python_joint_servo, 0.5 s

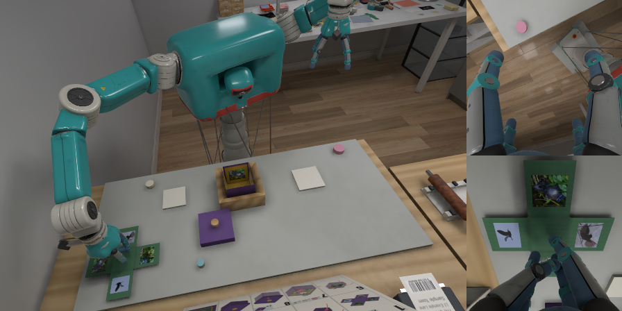R joints 87 82 -112 61 121 -68 -127, 472 -619 64, 0 2 -100, -41 91 2, 0, tips 0 20 113, 18 0 131, 0 24 131, -18 0 131. L joints 116 70 -74 114 -55 98 -18, 351 205 326, 0 0 -100, 0 -100 0, 126, tips 0 73 123, 73 0 123, 0 -73 123, -73 0 123. Torso joints 401. Base. Camera 911 -436 729, -64 29 -72, 49 87 -9
right.servo_j([1.517, 1.427, -1.952, 1.065, 2.114, -1.193, -2.215])
right.gripper.move(0.000)
right.move_thumb(0.000, 0.020, 0.113)
right.move_index(0.018, 0.000, 0.131)
right.move_middle(0.000, 0.024, 0.131)
right.move_ring(-0.018, 0.000, 0.131)
left.servo_j([2.023, 1.223, -1.289, 1.986, -0.952, 1.716, -0.314])
left.gripper.move(0.126)
left.move_thumb(0.000, 0.073, 0.123)
left.move_index(0.073, 0.000, 0.123)
left.move_middle(0.000, -0.073, 0.123)
left.move_ring(-0.073, 0.000, 0.123)
torso.move(0.401)
base.move(0.000, 0.000, 0.000)

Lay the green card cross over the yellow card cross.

right.servo_j([1.518, 1.428, -1.953, 1.070, 2.110, -1.189, -2.210])
right.gripper.move(0.073)
right.move_thumb(0.000, -0.043, 0.132)
right.move_index(0.063, 0.000, 0.127)
right.move_middle(0.000, 0.064, 0.126)
right.move_ring(-0.063, 0.000, 0.127)
